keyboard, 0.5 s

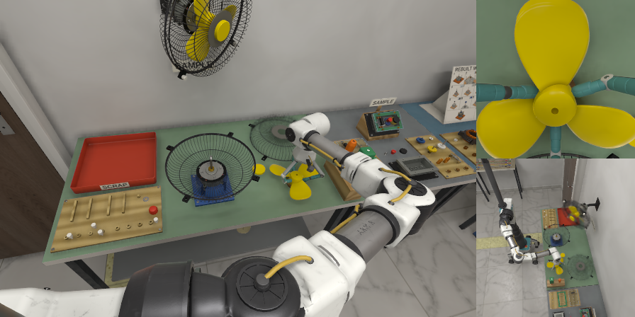R 278 790 642, 0 100 0, -90 0 45, 46, tips 0 -29 169, 25 14 170, -26 15 170. Base. Camera 1601, 4 72 69, 100 -6 0

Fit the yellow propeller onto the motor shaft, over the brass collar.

> a19 r64 s3 e1 x14 middle 0 -1 0
